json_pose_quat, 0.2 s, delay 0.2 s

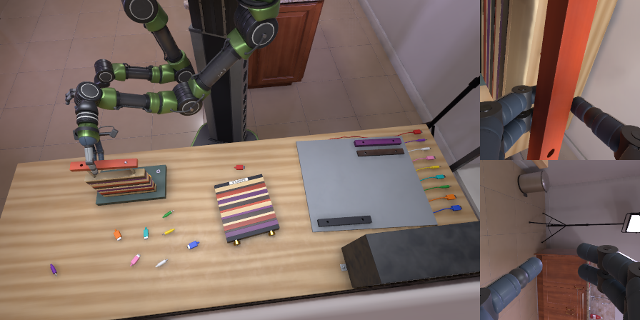R 359 -553 967, 62 -74 -26, 17 -20 97, 34, tips 0 -26 146, 12 25 146, -12 25 146. L 657 -150 1129, 61 19 -77, 63 47 62, 18, tips 0 18 145, 12 -17 147, -12 -18 147. Base. Camera 880 432 1923, -45 -15 -88, -32 95 0
{"right": {"position": [0.359, -0.553, 0.967], "rotation": [0.572, 0.745, 0.273, 0.208], "gripper": 0.034, "thumb": [0.000, -0.026, 0.146], "index": [0.012, 0.025, 0.146], "middle": [-0.012, 0.025, 0.146]}, "left": {"position": [0.657, -0.150, 1.129], "rotation": [0.235, 0.452, 0.824, 0.247], "gripper": 0.018, "thumb": [0.000, 0.018, 0.145], "index": [0.012, -0.017, 0.147], "middle": [-0.012, -0.018, 0.147]}, "base": [0.000, 0.000, 0.000]}

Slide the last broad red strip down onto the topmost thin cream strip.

{"right": {"rotation": [0.571, 0.746, 0.273, 0.208], "thumb": [0.000, -0.026, 0.145], "index": [0.012, 0.024, 0.146], "middle": [-0.012, 0.024, 0.146]}, "left": {"position": [0.657, -0.151, 1.122], "gripper": 0.017, "middle": [-0.012, -0.016, 0.146]}}
